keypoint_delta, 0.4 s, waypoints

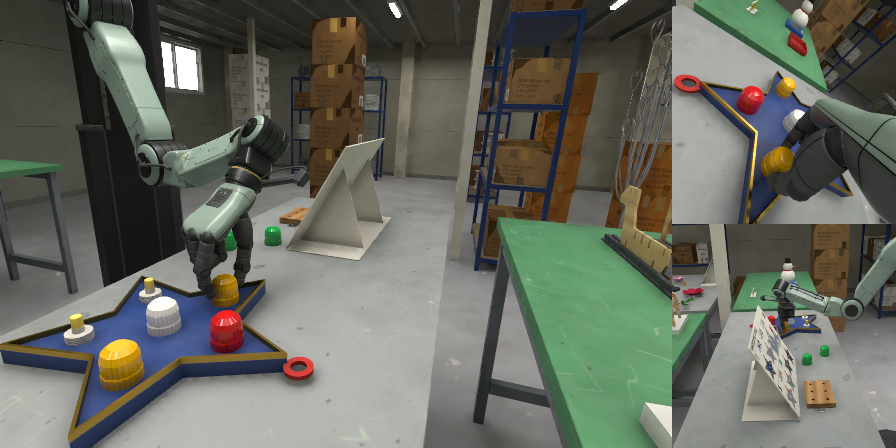R -180 274 565, 0 100 -1, -56 0 -83, 22, tips 21 28 148, 20 84 150, 8 54 76, -14 51 68. Base. Camera 330, 1 28 96, 100 -3 0

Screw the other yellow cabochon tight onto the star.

R500489501502500503497500496t500499500i500501500m500499501r500499501 B500500500
